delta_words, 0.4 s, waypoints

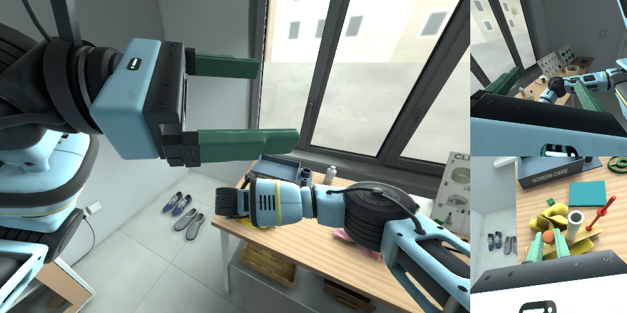R 48 465 443, 32 67 67, 90 1 -44, 22. L 25 31 167, 98 7 20, 16 38 -91, 110. Base. Camera 565, 0 52 86, 100 0 0

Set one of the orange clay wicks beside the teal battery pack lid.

R up 9 near 47 ccw 3 close 22 L right 0
